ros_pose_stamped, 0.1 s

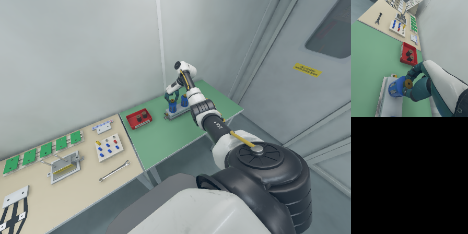R 571 -372 148, 0 0 -100, 39 92 0, 22, tips 16 28 125, 23 64 125, 6 65 125, -10 40 66, -22 39 60. Base. Head -34 50. Camera 56 -48 701, 53 -36 -77, -56 -83 0
pose: {position: {x: 0.5710, y: -0.3722, z: 0.1480}, orientation: {x: 0.199, y: 0.980, z: 0.000, w: 0.000}}
gripper: {position: 0.0215}
thumb: {thumb_x: 0.0162, thumb_y: 0.0281, thumb_z: 0.1248}
index: {index_x: 0.0234, index_y: 0.0640, index_z: 0.1254}
middle: {middle_x: 0.0061, middle_y: 0.0652, middle_z: 0.1253}
ring: {ring_x: -0.0097, ring_y: 0.0401, ring_z: 0.0658}
little: {little_x: -0.0215, little_y: 0.0393, little_z: 0.0596}
base: {forward: 0.0000, left: 0.0000, turn_left: 0.000}
head: {pan: -0.597, tilt: 0.874}

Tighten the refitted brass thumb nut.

pose: {position: {x: 0.5710, y: -0.3723, z: 0.1489}, orientation: {x: 0.159, y: 0.987, z: -0.001, w: 0.000}}
gripper: {position: 0.0025}
thumb: {thumb_x: 0.0192, thumb_y: 0.0634, thumb_z: 0.1087}
index: {index_x: 0.0214, index_y: 0.0470, index_z: 0.1190}
middle: {middle_x: 0.0051, middle_y: 0.0496, middle_z: 0.1177}
ring: {ring_x: -0.0097, ring_y: 0.0401, ring_z: 0.0633}
little: {little_x: -0.0205, little_y: 0.0393, little_z: 0.0576}
base: {forward: 0.0000, left: 0.0001, turn_left: 0.000}
